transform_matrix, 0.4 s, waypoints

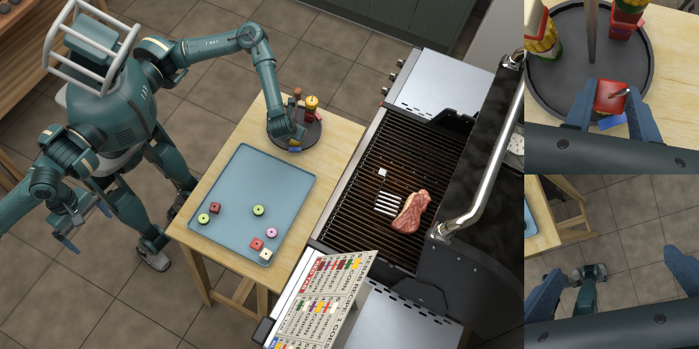R 303 -361 285, 29 -1 -96, 0 -100 1, 110. L 514 326 85, -4 58 -82, 100 7 0, 33. Base. Camera 943 -515 1453, -27 40 -87, 83 56 0
right matrix: 0.956 0.002 0.295 0.303 0.004 -1.000 -0.008 -0.361 0.295 0.009 -0.956 0.285; gripper: 0.110
left matrix: -0.056 0.998 -0.036 0.514 0.814 0.067 0.576 0.326 0.578 0.003 -0.816 0.085; gripper: 0.033
base: 0.000 0.000 0.000

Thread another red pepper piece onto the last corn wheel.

right matrix: 0.956 0.002 0.294 0.303 0.004 -1.000 -0.008 -0.361 0.294 0.009 -0.956 0.285
left matrix: -0.056 0.998 -0.035 0.514 0.815 0.066 0.575 0.326 0.576 0.003 -0.817 0.051; gripper: 0.027
